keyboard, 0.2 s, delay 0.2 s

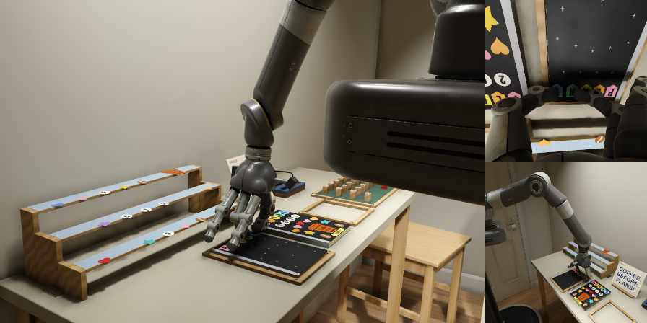R 27 378 981, -7 100 -6, -55 -8 -83, 24, tips 0 -24 158, 30 122 159, 0 23 161, -30 124 157. Base. Camera 399, 0 21 98, 100 -2 0

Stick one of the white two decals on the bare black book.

> a32 r32 s8 i1 thumb 0 0 -1 ring 0 1 0
